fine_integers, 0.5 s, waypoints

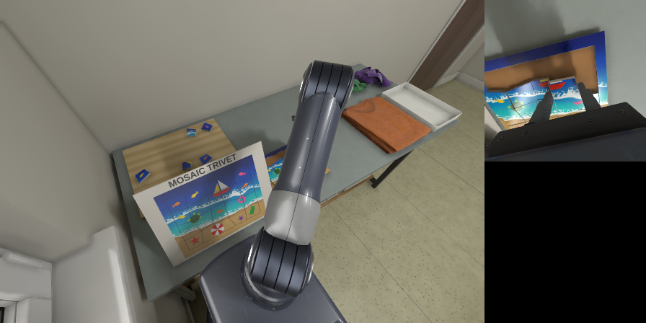R 418 -393 853, 0 0 -100, 9 -100 0, 51. Base. Head -29 53. Camera 6 116 1590, 53 -29 -80, -48 -88 0
41793,-39265,85261,31365,1350,-55,5119,0,0,0,-5035,9208

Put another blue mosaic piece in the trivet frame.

41811,-39099,83741,31368,1197,-39,4531,19,19,-2,-5030,9204
